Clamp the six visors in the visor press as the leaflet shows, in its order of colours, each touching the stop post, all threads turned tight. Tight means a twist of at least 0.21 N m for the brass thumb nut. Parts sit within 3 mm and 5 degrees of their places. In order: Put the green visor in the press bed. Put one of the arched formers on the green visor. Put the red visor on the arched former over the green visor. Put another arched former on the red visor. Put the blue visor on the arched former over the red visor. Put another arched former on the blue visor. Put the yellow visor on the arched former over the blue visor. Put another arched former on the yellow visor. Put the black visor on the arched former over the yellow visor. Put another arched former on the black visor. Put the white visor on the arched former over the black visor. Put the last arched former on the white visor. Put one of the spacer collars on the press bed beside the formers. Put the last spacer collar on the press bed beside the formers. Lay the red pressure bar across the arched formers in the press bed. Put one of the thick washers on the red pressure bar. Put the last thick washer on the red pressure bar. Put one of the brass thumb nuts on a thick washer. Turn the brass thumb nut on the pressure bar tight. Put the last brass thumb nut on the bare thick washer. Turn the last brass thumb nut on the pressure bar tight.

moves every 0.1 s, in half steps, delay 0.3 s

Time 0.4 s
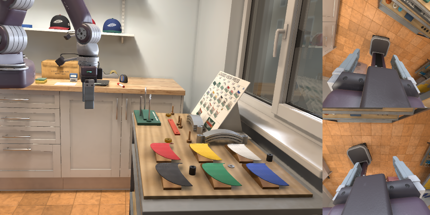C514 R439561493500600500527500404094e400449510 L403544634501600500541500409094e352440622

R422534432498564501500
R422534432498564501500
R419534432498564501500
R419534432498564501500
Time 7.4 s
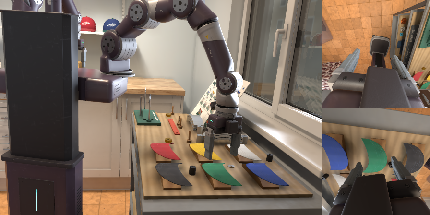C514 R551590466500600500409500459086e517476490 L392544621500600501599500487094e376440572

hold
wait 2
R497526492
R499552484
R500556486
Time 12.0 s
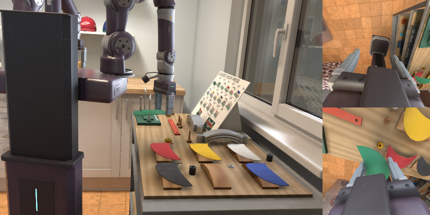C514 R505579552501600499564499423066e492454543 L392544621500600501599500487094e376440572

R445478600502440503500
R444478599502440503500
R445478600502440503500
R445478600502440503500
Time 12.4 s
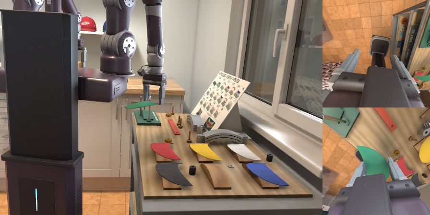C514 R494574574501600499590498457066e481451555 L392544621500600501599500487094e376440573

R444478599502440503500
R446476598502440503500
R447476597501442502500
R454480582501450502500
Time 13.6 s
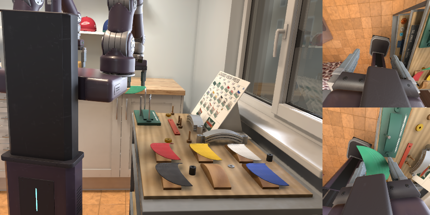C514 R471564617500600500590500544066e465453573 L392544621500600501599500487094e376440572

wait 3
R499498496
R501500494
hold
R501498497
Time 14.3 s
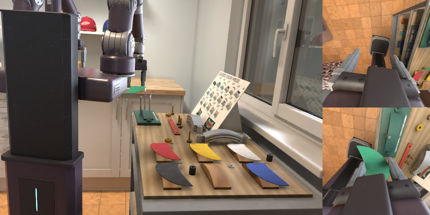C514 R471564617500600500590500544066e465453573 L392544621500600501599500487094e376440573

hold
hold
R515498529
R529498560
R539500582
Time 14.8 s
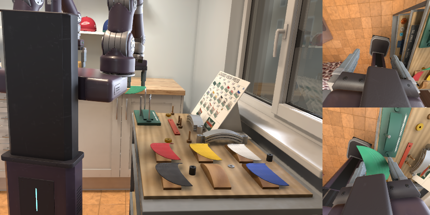C514 R471564616500600500590500544066e465453572 L392544621500600501599500487094e376440573

R544502589
R545506590
R540514584504500499500
R528540558
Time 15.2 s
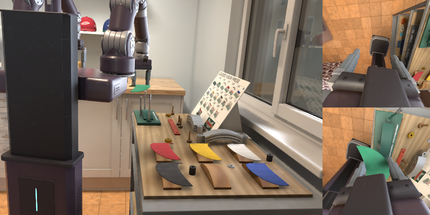C514 R478565629500600499590501544066e468458579 L392544621500600501599500487094e376440573

R516566530
R505580511
R500582500
R499580498
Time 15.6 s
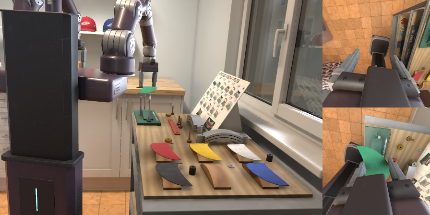C514 R485571644500600500590500544066e473469590 L392544621500600501599500487094e376440572

R499578498
R499566498
R498548497
R498526497
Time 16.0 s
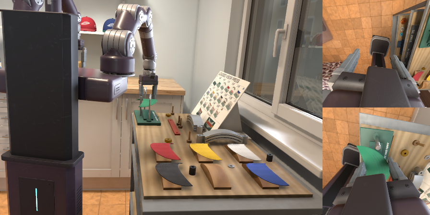C514 R486589646500600500590500544066e475481596 L392544621500600501599500487094e376440572

hold
hold
hold
hold
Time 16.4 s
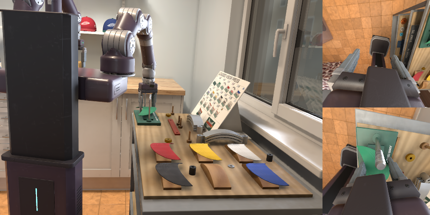C514 R486598646500600501590500544066e475489598 L392544621500600501599500487094e376440572

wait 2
R495506496
R489514495501500497500
R491516497
R493510497
hold
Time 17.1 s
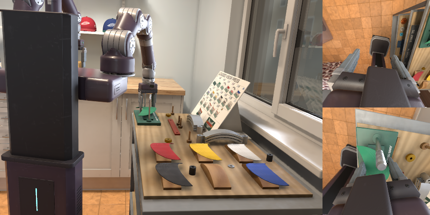C514 R485598645500600501590500544066e475489598 L392544621500600501599500487094e376440572

hold
hold
hold
hold
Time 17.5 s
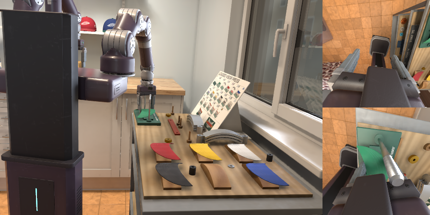C514 R484601645501600501590498544066e474491599 L392544621500600501599500487094e376440572

R498498497500502500512
hold
hold
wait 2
R500498500
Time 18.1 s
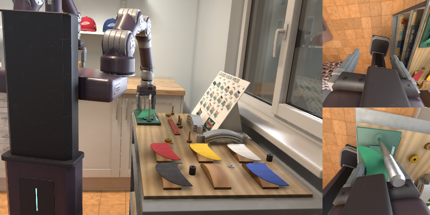C514 R484601645501600501590499544078e474491599 L392544621500600501599500487094e376440572

hold
hold
hold
R501462497
R501424497
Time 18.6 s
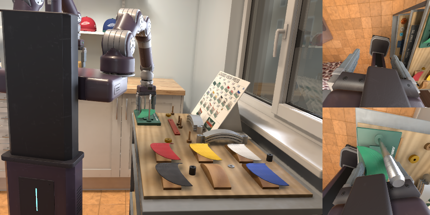C514 R484601645501600501590499543078e474491599 L392544621500600501599500487094e376440572

R499398498
R501396494500502500500
R521414474500514500500
R544442451498528501500
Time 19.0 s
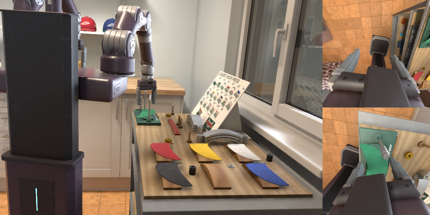C514 R484591645501600501590498543078e474485597 L392544621500600501599500487094e376440572

R562474431498540501500
R571496420498548501500
R576506416498550501500
R576506416497550499500
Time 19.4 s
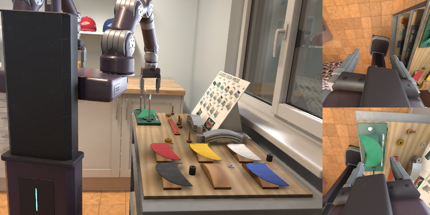C514 R490575638501600501595499531078e475471590 L392544621500600501599500487094e376440572

R573506416499550498500
R573506416499550498500
R572508414498552501500
R573508416498552501500
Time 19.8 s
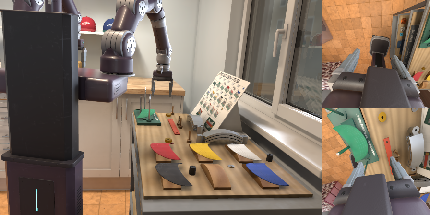C514 R506577621501600500600499495078e484466581 L392544621500600501599500487094e376440572

R576508416499550498500
R575506415499550498500
R573506416499550498500
R574506418499550498500
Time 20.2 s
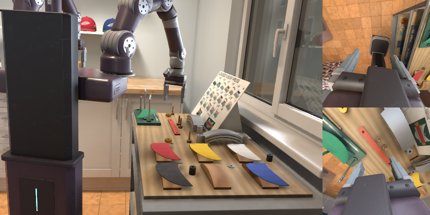C514 R522579604500600500591500459078e495465573 L392544621500600501599500487094e376440573

R574506418499550498500
R574506418499550498500
R575506415499550498500
R575506415499550498500
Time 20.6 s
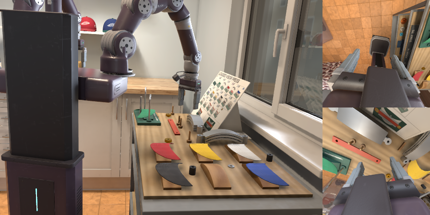C514 R538581586499600500570501429078e505466563 L392544621500600501599500487094e376440573

R573508416499552498500
R571506420499550498500
R560504432499540498500
R546502447499530498500
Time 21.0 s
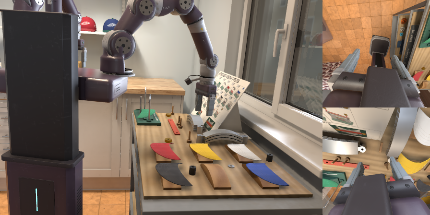C514 R554583569499600500540501408078e514469553 L392544621500600501599500487094e376440573

R526500470499518498500
hold
hold
R499498498499500498500
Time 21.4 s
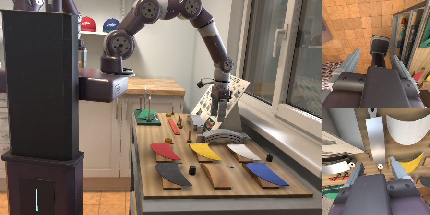C514 R566584556499600501514501401078e522473545 L392544621500600501599500487094e376440573

hold
hold
hold
hold
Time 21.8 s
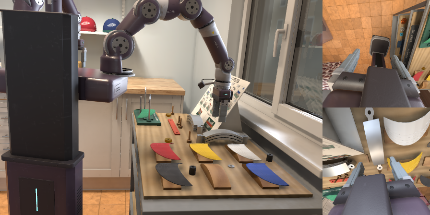C514 R566584555500600500513500401078e522473544 L392544621500600501599500487094e376440573

hold
hold
R496496498
R494496499
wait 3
R497526495500500500488
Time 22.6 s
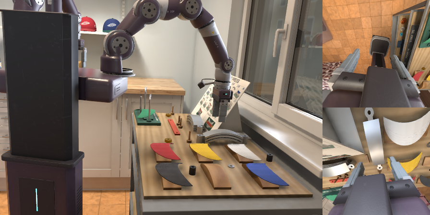C514 R566584555500600500513500401078e522473544 L392544621500600501599500487094e376440573

R497552492
R497558492
R498546497
R496536498
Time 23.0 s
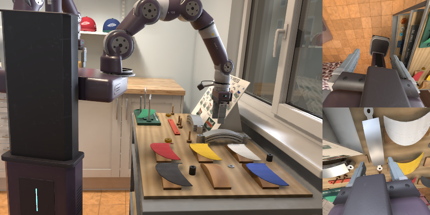C514 R565588555499600500513500401066e523475544 L392544621500600501599500487094e376440573

R497526499
hold
R499502498
hold
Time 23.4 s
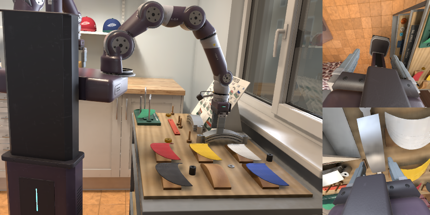C514 R565598554499600500513500401066e526483545 L392544621500600501599500487094e376440573

hold
R497498499502500499460
R497498499502500499460
R498496497500500500460
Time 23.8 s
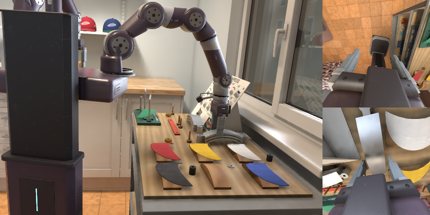C514 R565599554500600500513500401066e527484545 L392544621500600501599500487094e376440573

R498498497500500500490
R497498499500500500490
R497498499500500500490
hold
hold
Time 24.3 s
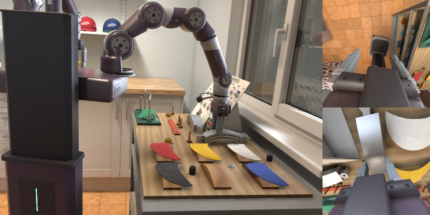C514 R565599554500600500513500401050e527484545 L392544621500600501599500487094e376440573

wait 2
R499476498
R497452499500502500500
R490426507500506500500
R480408516500508500500
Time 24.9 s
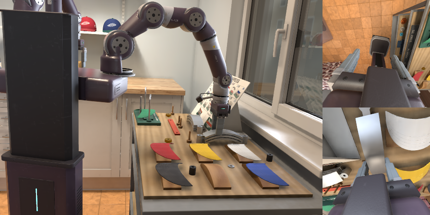C514 R565599554500600500513500401050e527484545 L392544621500600501599500487094e376440573

R472398526500512500500
R465400534500516500500
R459406540500520500500
R452418547500524500500
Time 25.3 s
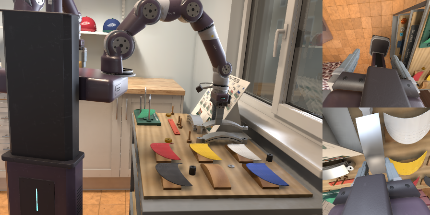C514 R564586556500600500509500400050e521473545 L392544621500600501599500487094e376440573

R439446559501528502500
R428474571501534502500
R423490575501538502500
R422494577503538501500
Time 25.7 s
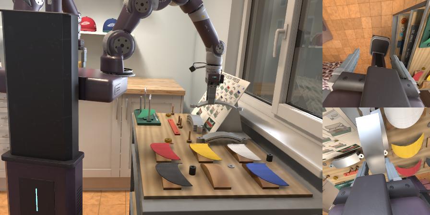C514 R555566565501600500495500400050e509459547 L392544621500600501599500487094e376440573

R422494577502536499500
R421494576500538500500
R421494576503538501500
R424494576503538501500
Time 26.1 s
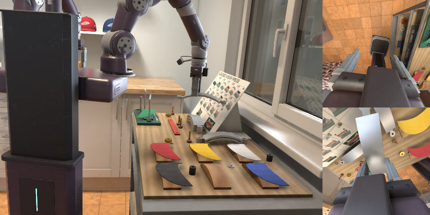C514 R542564579500600499472499404050e500455555 L392544621500600501599500487094e376440573

R424496576503536501500
R422496577501536502500
R422494577501538502500
R422494577502538499500
